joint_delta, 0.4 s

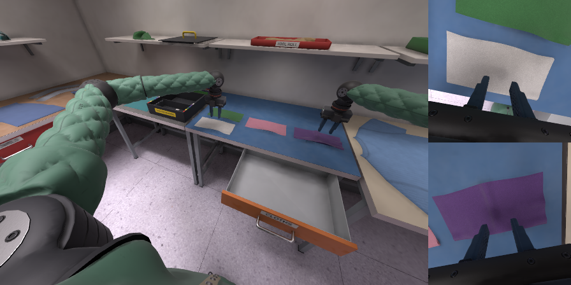R joints 95 37 -99 77 94 -84 42, 940 -251 827, 0 0 -100, -3 -100 0, 40. L joints 91 52 -91 95 90 -88 42, 836 338 833, 0 0 -100, 0 -100 0, 38. Torso joints 508. Base. Camera 142 36 1275, 69 31 -66, 41 -91 0

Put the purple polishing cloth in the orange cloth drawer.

R495491507491496496402500 L496486505505495505520500 B500500500
